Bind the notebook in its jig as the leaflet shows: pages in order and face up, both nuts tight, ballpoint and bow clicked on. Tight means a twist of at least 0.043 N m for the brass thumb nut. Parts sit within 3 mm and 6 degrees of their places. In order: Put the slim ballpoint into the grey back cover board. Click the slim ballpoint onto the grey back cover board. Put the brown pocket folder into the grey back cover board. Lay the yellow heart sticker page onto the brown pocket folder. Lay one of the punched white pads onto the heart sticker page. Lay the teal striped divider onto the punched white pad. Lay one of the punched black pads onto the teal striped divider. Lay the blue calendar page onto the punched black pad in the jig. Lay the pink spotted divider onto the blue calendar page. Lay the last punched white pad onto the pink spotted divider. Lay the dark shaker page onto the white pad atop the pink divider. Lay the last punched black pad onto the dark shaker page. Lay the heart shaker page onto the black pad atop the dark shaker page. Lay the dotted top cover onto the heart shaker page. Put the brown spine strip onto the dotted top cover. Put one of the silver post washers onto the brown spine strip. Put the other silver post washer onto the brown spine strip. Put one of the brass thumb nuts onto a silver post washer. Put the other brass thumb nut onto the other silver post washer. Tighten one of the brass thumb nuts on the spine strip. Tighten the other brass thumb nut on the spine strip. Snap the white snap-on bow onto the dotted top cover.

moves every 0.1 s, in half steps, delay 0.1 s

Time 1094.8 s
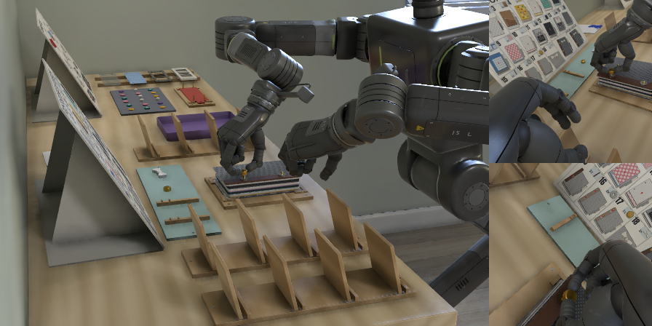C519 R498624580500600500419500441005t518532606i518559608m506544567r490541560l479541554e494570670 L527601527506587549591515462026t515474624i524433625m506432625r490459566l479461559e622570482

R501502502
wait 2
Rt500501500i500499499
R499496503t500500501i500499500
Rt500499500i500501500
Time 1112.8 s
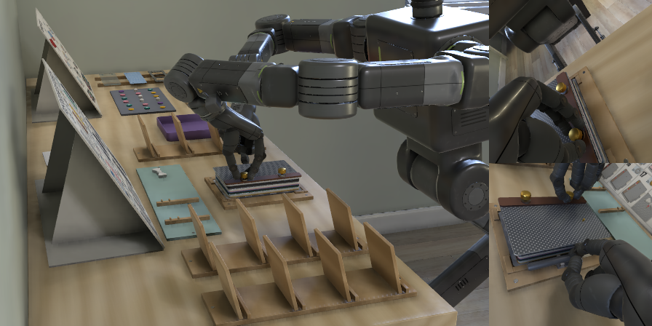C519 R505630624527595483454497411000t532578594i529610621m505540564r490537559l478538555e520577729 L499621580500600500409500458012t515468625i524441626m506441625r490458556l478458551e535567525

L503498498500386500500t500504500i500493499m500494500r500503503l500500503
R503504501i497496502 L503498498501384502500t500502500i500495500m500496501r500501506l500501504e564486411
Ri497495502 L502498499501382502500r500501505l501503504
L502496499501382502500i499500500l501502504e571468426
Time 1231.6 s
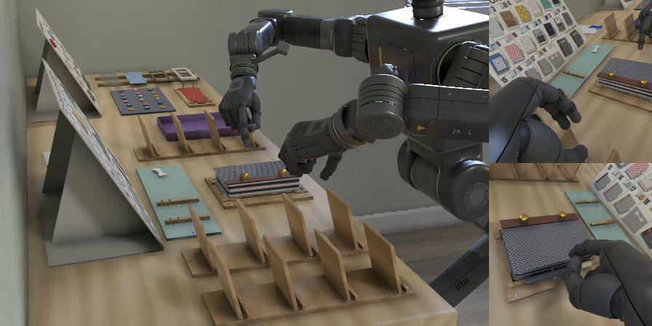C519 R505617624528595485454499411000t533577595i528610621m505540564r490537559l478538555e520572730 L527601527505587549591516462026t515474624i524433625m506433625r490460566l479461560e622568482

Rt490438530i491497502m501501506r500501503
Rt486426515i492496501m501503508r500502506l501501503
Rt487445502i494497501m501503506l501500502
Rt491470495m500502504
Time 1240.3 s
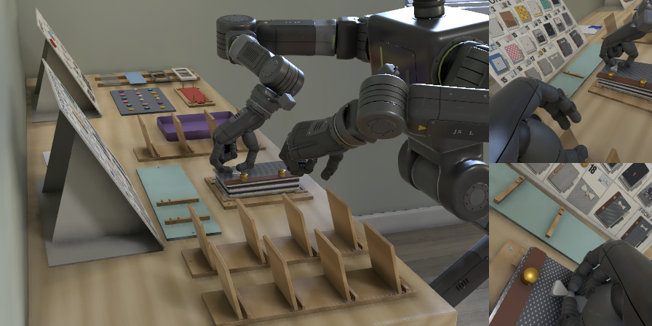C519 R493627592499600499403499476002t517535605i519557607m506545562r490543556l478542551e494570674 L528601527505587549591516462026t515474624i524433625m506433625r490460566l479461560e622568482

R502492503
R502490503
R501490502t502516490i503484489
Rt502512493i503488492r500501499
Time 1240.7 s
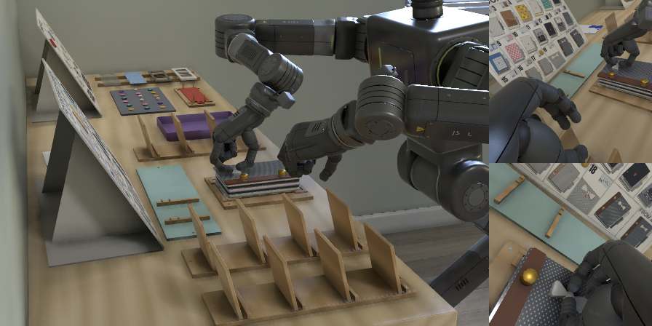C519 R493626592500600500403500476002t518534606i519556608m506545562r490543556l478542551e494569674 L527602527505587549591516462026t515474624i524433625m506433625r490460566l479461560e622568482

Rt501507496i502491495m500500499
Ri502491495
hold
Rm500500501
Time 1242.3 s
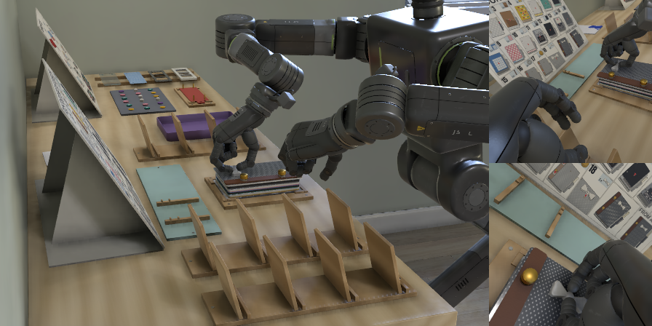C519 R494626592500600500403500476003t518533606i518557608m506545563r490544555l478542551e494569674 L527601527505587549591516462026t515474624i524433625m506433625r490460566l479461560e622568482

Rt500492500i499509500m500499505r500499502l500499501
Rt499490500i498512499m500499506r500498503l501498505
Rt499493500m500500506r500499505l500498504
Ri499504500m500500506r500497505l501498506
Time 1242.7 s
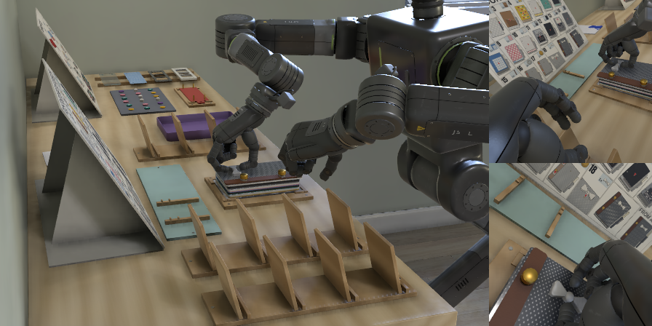C519 R494626592500600500403500476018t517524606i517568608m506544568r490542558l478540554e494569674 L527601527505587549591516462026t515474624i524433625m506433625r490460566l479461560e622568482

Ri500501500m500499505r500497504
Rm500499504r500498504l501500504
R499494503r500500502l500500502
R501476502r500500502
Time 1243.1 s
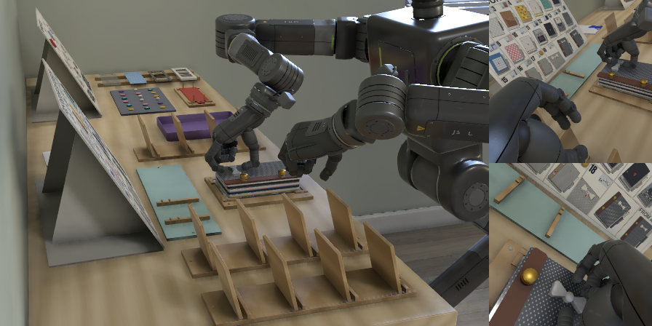C519 R494626592500600500403500476020t517523606i517571608m506544574r490539564l479539559e494569674 L527601527505587549591516462026t515474624i524433625m506433625r490460566l479461560e622568482

R500454504r500501501
R505430523500490500500r500501501
R508418550500480500500
R514416581498468501500
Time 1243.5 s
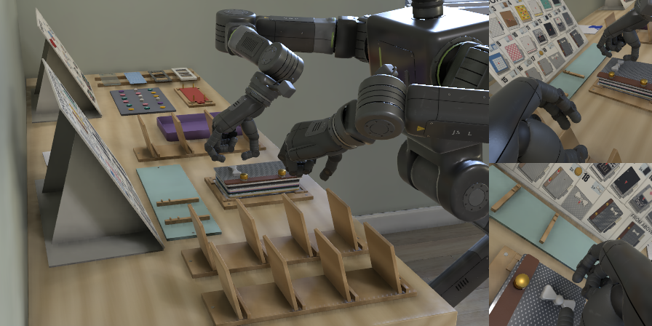C519 R494617594500600500404500472020t517523606i517571608m506544574r490540566l478539559e495563680 L527602527505587549591516462026t515474624i524433625m506433625r490460566l479461560e622568482

R519422604500458500500
R520430613500452500500
R518434610500454500500
R515448587499462498500
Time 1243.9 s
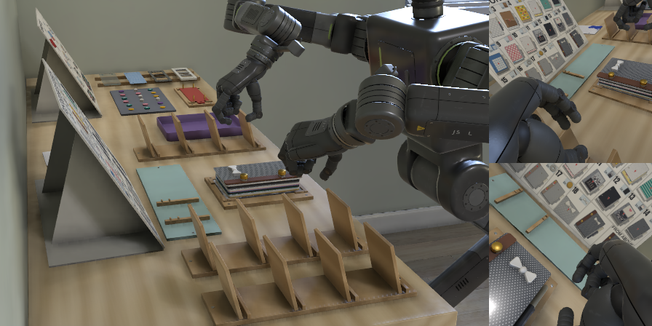C519 R497602614499600500415499447020t517523606i517571608m506544574r490540566l478539559e505559709 L527601527505587549591516462026t515474624i524433625m506433625r490460566l479461560e622568482

R511462562499474498500
R507480533502486499500
R501490513502494499500
hold
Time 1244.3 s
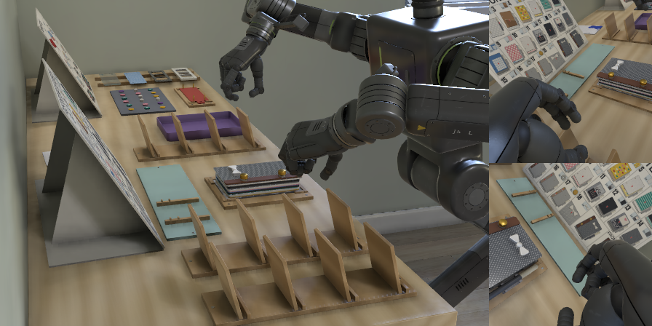C519 R499596625499600500425499434020t517523606i517571608m506544574r490540566l478539559e512559720 L528601527505587549591516462026t515474624i524433625m506433625r490460566l479461560e623568482

hold
R501500502
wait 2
R500500504
hold
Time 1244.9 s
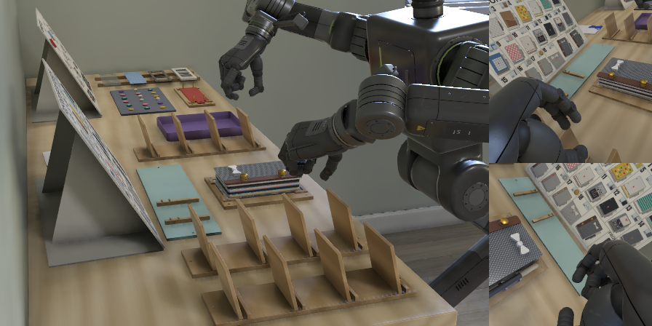C519 R499596624500600500425500434020t517523606i517571608m506544574r490540566l478539559e512559720 L527601527505587549591516462026t515474624i524433625m506433625r490460566l479461560e622568482

hold
hold
hold
hold
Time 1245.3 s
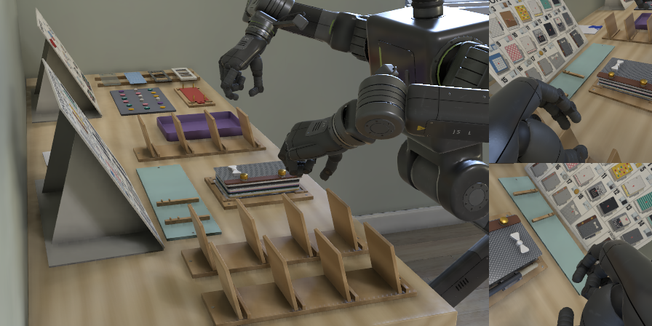C519 R499596625500600500425500434020t517523606i517571608m506544574r490540566l478539559e512559720 L527601527505587549591516462026t515474624i524433625m506433625r490460566l479461560e622568482

hold
hold
hold
hold
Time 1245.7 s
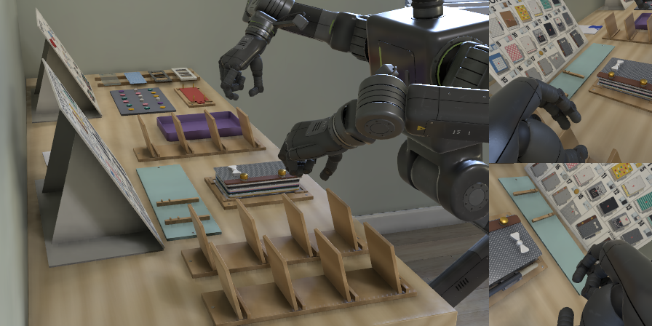C519 R499596625500600500425500434020t517523606i517571608m506544574r490540566l478539559e512559720 L527601527505587549591516462026t515474624i524433625m506433625r490460566l479461560e622568482

hold
hold
hold
hold
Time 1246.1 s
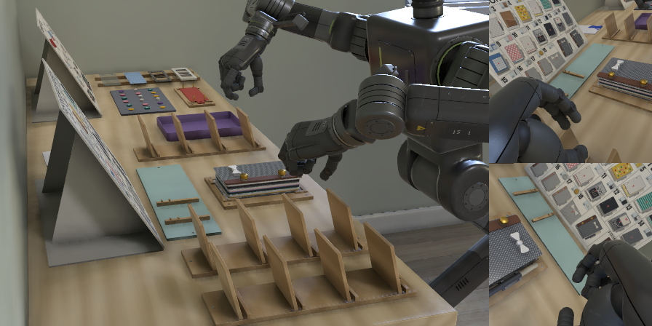C519 R499596625500600500425500434020t517523606i517571608m506544574r490540566l478539559e512559720 L527601527505587549591516462026t515474624i524433625m506433625r490460566l479461560e622568482

done
